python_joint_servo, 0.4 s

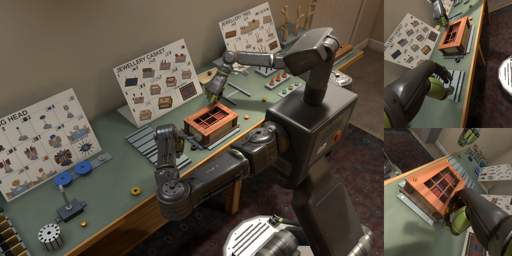R joints 74 31 -78 70 109 -70 -70, 536 -94 80, 7 1 -100, -19 98 0, 8, tips 17 30 106, 18 63 108, 6 43 72, -10 40 64, -21 39 58. L joints 73 87 -80 126 95 -48 -15, 370 279 125, -1 -1 -100, -64 77 0, 13, tips 15 -33 124, 23 -61 125, 6 -61 126, -9 -40 66, -21 -39 59. Torso joints 395. Base. Camera -391 886 1125, 56 -50 -67, -67 -74 -1
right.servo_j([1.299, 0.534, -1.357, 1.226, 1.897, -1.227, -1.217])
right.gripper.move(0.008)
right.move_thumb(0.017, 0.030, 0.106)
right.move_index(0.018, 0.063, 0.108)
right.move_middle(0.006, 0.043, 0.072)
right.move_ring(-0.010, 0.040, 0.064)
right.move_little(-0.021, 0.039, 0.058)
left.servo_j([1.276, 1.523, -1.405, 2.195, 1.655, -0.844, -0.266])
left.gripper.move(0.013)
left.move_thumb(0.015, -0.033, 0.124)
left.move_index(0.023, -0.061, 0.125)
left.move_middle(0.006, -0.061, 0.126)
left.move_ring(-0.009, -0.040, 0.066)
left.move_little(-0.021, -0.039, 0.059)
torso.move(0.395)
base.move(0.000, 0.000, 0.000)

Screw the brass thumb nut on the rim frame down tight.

right.servo_j([1.320, 0.713, -1.480, 1.605, 1.472, -0.815, -0.230])
right.gripper.move(0.000)
right.move_thumb(0.018, 0.037, 0.103)
right.move_index(0.019, 0.052, 0.103)
right.move_middle(0.006, 0.043, 0.068)
right.move_ring(-0.010, 0.040, 0.060)
right.move_little(-0.021, 0.040, 0.054)
left.servo_j([1.276, 1.522, -1.405, 2.192, 1.655, -0.844, -0.268])
left.move_thumb(0.015, -0.032, 0.124)
left.move_index(0.024, -0.062, 0.126)
left.move_little(-0.021, -0.040, 0.059)
